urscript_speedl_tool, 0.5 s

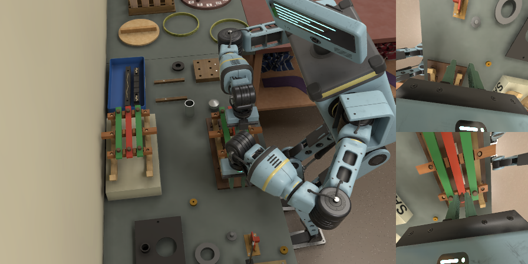R 136 1309 1065, 1 100 1, 99 -1 11, 13. L 111 1291 837, 0 100 0, -99 0 -11, 28. Base. Camera 1459, -1 77 64, 100 2 0

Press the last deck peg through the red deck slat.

speedl(in_tool([-0.026, -0.002, 0.031, 0.00, 0.00, 0.00]), a=5) # right
rq_move(255) # right
speedl(in_tool([0.000, 0.000, 0.000, 0.00, 0.00, 0.00]), a=5) # left
rq_move(190) # left
set_base([0.000, 0.000, 0.000])
